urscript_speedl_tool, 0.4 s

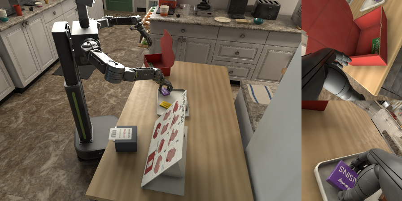R 119 842 1140, 0 100 0, 87 0 50, 45, tips 13 7 104, 18 65 106, 3 65 105, -10 65 102, -23 60 92. L -33 735 1670, 0 100 1, -81 0 59, 81, tips 12 11 103, 18 -89 104, 4 -89 105, -11 -90 102, -23 -88 86. Base. Camera 1757, 2 63 77, 100 -3 0

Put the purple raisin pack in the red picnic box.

speedl(in_tool([0.173, 0.064, -0.101, 0.04, 0.00, 0.14]), a=5) # right
rq_move(159) # right
set_thumb([0.000, 0.000, 0.000]) # right
set_index([0.000, 0.000, 0.000]) # right
set_middle([0.000, 0.000, 0.000]) # right
set_ring([0.000, 0.000, 0.000]) # right
set_little([0.000, 0.000, 0.000]) # right
speedl(in_tool([0.001, 0.000, 0.000, 0.00, 0.00, 0.00]), a=5) # left
rq_move(0) # left
set_thumb([0.000, 0.000, 0.000]) # left
set_index([0.000, 0.000, 0.000]) # left
set_middle([0.000, 0.000, 0.000]) # left
set_ring([0.000, 0.000, 0.000]) # left
set_little([0.000, 0.000, 0.000]) # left
set_base([0.000, 0.000, 0.000])
